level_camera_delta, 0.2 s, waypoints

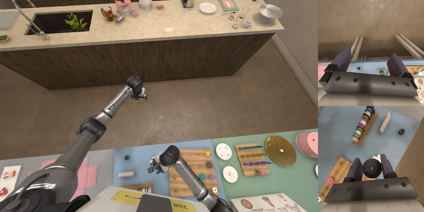R -18 768 -101, -48 77 -42, -67 0 75, 48. L -142 730 353, 0 100 0, 99 0 -15, 94. Base. Camera 1003, 0 93 36, 100 0 0

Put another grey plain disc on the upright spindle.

R501505501495501505496 L500500500 B500500500
